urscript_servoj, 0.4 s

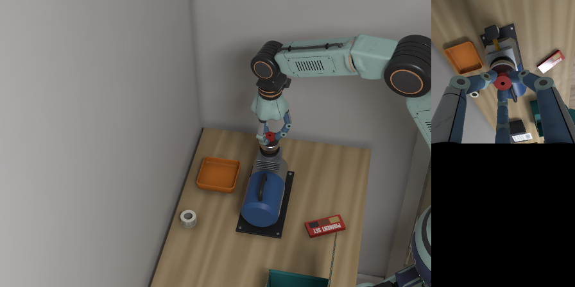R joints 36 13 92 7 67 -149, 388 -272 217, -1 0 -100, -36 93 1, 21, tips 0 -19 147, 15 10 146, -17 9 146. Torso joints 177. Camera 665 1020 1567, -7 -69 -72, -99 15 -4
servoj([0.6249, 0.2288, 1.6047, 0.1189, 1.1642, -2.5999])
rq_move(216)
set_thumb([0.000, -0.019, 0.147])
set_index([0.015, 0.010, 0.146])
set_middle([-0.017, 0.009, 0.146])
set_torso([0.177])

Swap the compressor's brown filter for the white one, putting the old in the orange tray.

servoj([0.6240, 0.2262, 1.6000, 0.1160, 1.1710, -2.8714])
rq_move(243)
set_thumb([0.000, -0.001, 0.139])
set_index([-0.004, -0.004, 0.134])
set_middle([0.002, -0.001, 0.135])
